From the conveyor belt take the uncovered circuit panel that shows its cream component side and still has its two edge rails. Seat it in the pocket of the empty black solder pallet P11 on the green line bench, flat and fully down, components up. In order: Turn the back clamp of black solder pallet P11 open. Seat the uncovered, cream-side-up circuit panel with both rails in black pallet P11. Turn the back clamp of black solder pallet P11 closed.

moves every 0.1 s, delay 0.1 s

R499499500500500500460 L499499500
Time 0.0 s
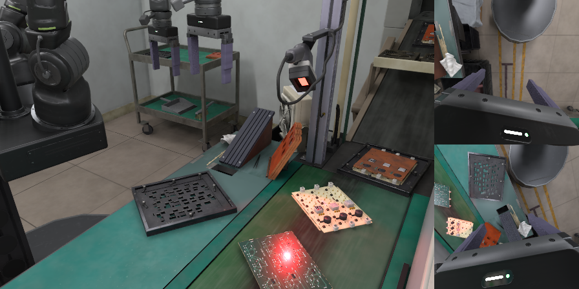C526 R496563476500600500433500574110e419473450 L457581559500600500433500574110e377483561

R498501499500502500460
R497503496500504500460
R495508491500509500500
R493514487500515499460
R490520482500519500460
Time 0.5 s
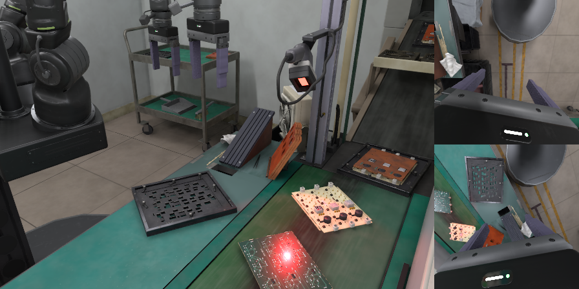C526 R495567473500600500444500583086e417473450 L457581559500600500433500574110e377483561

R489524478500523500460
R489525477500525500460
R488525476500525500467
R488526476500525499500
R488526476499526499500
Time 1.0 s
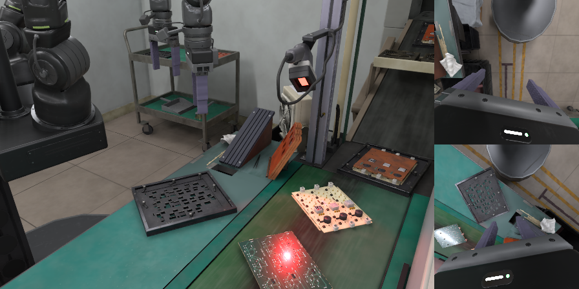C526 R489582460500600500488500599041e415472451 L457581559500600500433500574110e377483561

R488525476499526500500
R489525476500525500500
R489526476500525500500
R488526477500525500500
R488525477500525499500
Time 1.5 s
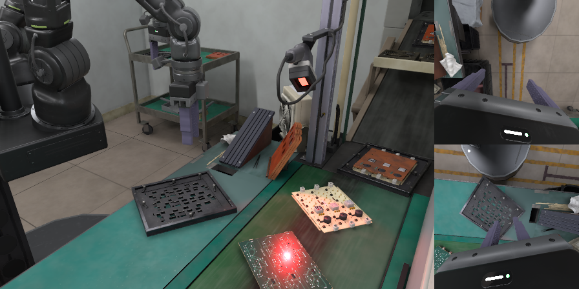C526 R483597447499600500537500593035e419473450 L457581559500600500433500574110e377483561

R489525476499525499500
R489523478499523500500
R490520481500520500500
R493515486500515500500
R495509491499510499500
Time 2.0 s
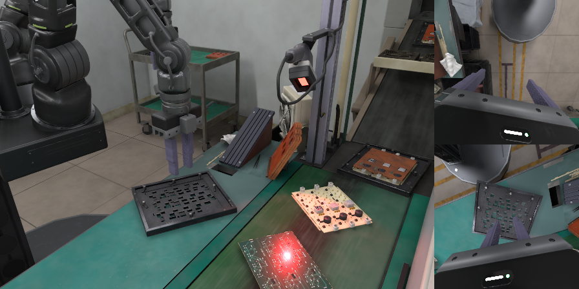C526 R478609436499600500571500570035e426475446 L457581559500600500433500574110e377483561

R497504495499505499500
hold
R499499500500500500500
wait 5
R498498500
hold
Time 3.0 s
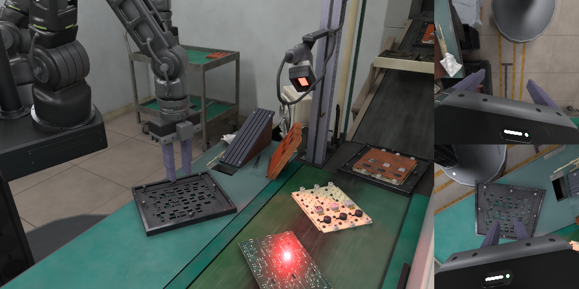C526 R477611435500600500574500567035e426475446 L457581559500600500433500574110e377483561

hold
R499499500500501500479
R500501497500503500500
R501503493500507500500
R504506487500515500500
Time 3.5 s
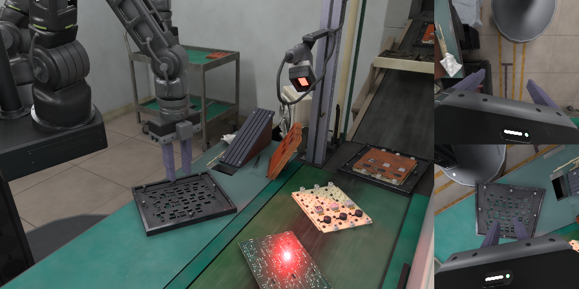C526 R477611434500600500577500564028e427476446 L457581559500600500433500574110e377483561

R507510481500522500500
R509514474500528499500
R510515470500533499500
R509515472500531500500
R508515476500526500500
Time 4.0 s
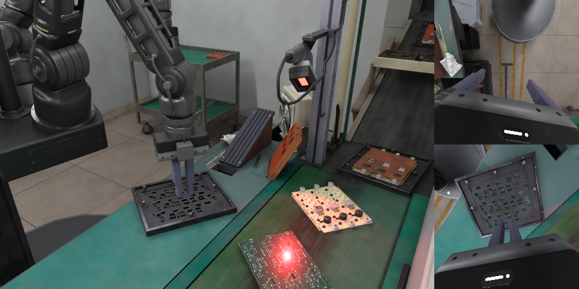C526 R482618421500600500598500519014e437482438 L457581559500600500433500574110e377483561

R505512486499516499500
R501508495
hold
R499500500500500500500
hold
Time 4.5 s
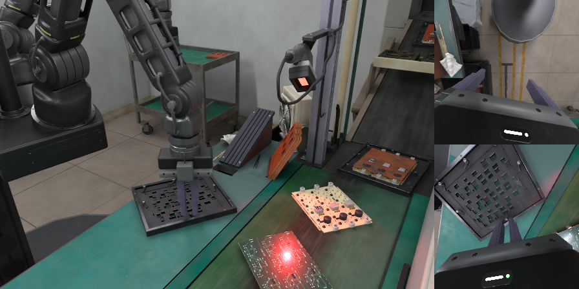C526 R484623416500600500600500500014e441485436 L457581559500600500433500574110e377483561

hold
hold
R499501500
R500504500
R500505500
R499504500
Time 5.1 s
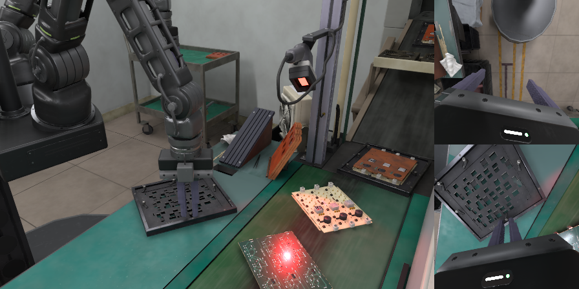C526 R484625415500600500600500500014e442486435 L457581559500600500433500574110e377483561

R499502500
R499501500
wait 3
R499499500500500500486
hold
hold
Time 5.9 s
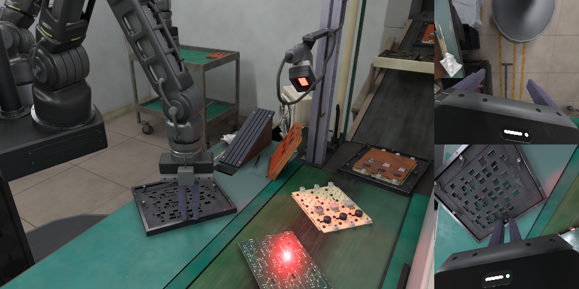C526 R484626415500600500600500500014e443487434 L457581559500600500433500574110e377483561

hold
hold
hold
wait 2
R498499501500506500500
R498499501500513500500
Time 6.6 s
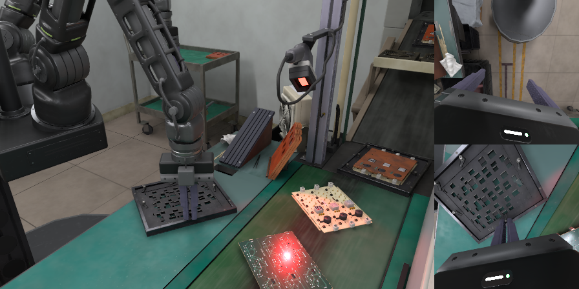C526 R484626415500600500600500496006e443487435 L457581559500600500433500574110e377483561

R498499501500518500500e498500498
R498499501500522500500
R498499501500524499500
R498499501500525499500
R498499501500524500500
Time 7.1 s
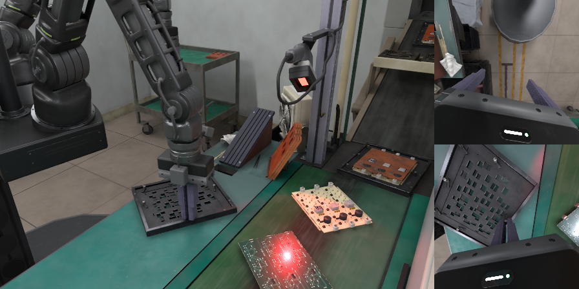C526 R484626416500600499590500456006e442486435 L457581559500600500433500574110e377483561

R498499501501523500500
R498499501501519500500
R499499501500515500500
R499499500500509500500
hold
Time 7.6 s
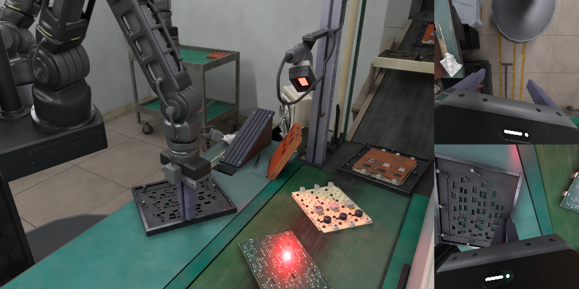C526 R483626416499600500571500430006e443486436 L457581559500600500433500574110e377483561

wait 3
R500499500500500500510
R500499500500500500507
hold
hold
R499499500
hold
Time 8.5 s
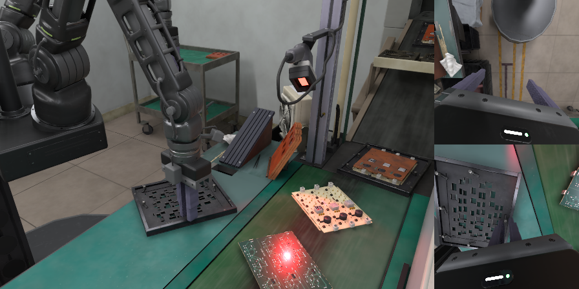C526 R483626416499600500571501430013e443486435 L457581559500600500433500574110e377483561

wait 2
R499491500500499499514
R500484500499498499500
R504484501498490501500
R510489501498482501500
R514495501497476501500
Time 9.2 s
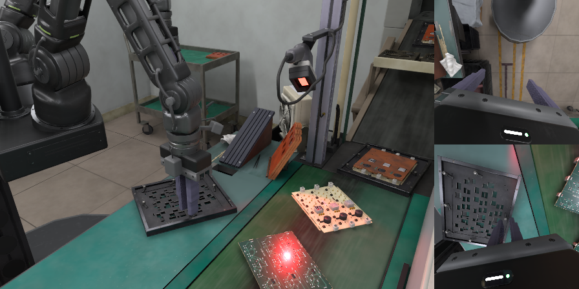C526 R485620416499600498578500438026e440484438 L457581559500600500433500574110e377483561

R516499501496472502500
R517500501496470502500
R518500501496470501500
R518500501496470500500
R519500501496470500500
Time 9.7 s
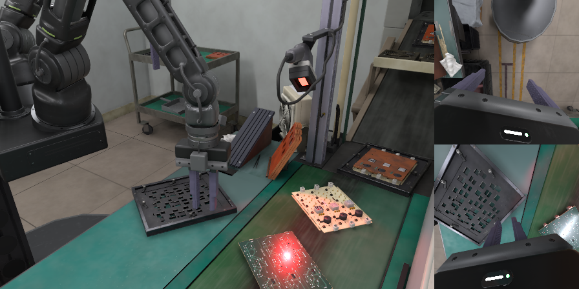C526 R495620416499600491599499488027e445486438 L457581559500600500433500574110e377483561

R520500502495471499500
R521500502495471498500
R522499501496471498500
R523500502496471498500e505505496
R524500502495471497500e505505495
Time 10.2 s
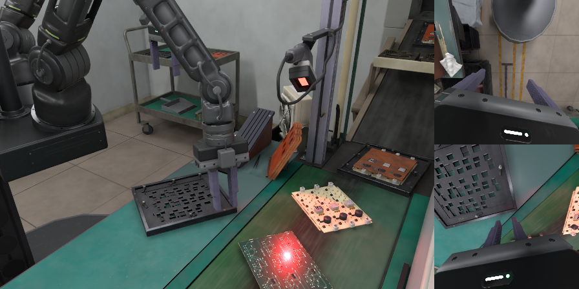C526 R507621417509598485590499544027e448489437 L457581559500600500433500574110e377483561

R525499502495471496500
R527500503495471495500
R527500503495471494500
R530499504496471492500
R532499504497472491500
